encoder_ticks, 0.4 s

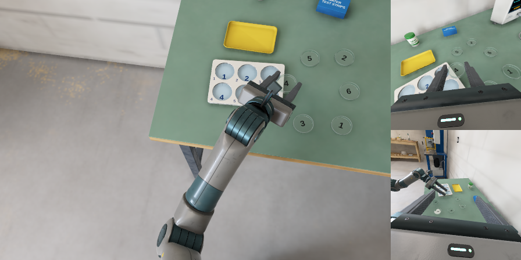R joints 48 47 -14 97 -77 74 -32, 681 -270 311, 41 84 -36, 89 -45 -2, 128. L joints 31 14 -25 105 -153 69 2, 750 67 57, 71 -43 -56, -52 -86 0, 54. Torso joints 679. Camera 279 192 989, 33 11 -94, 7 -99 -10
2594,2586,1888,3155,1171,2889,1683,128,2404,2204,1766,3237,310,2837,2076,54,679

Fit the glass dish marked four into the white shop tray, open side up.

2593,2586,1888,3154,1171,2889,1683,128,2352,2280,1846,3301,289,2858,2132,48,679
